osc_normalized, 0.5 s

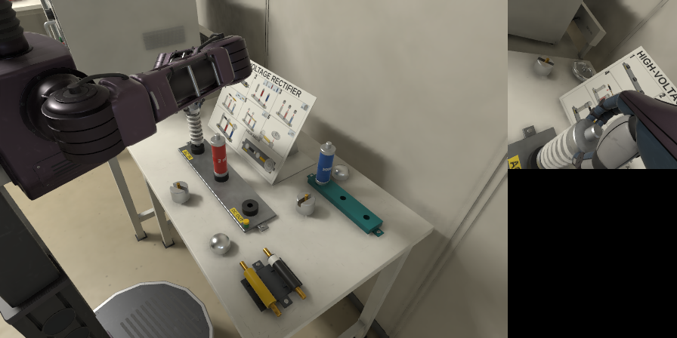R 485 146 172, 1 0 -100, 97 26 1, 38, tips 13 15 104, 20 66 105, 5 65 105, -9 36 47, -18 35 43. Base. Camera -66 -604 701, 56 50 -66, 66 -75 -1

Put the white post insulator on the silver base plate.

[-0.001, 0.000, -0.127, 0.000, 0.000, 0.000, 0.43, 0.000, 0.000, 0.000, 0.000, 0.000, 0.000, 0.000, 0.000, 0.000, 0.000, 0.000, 0.000, 0.000, 0.000, 0.000, 0.000, 0.000, 0.000]
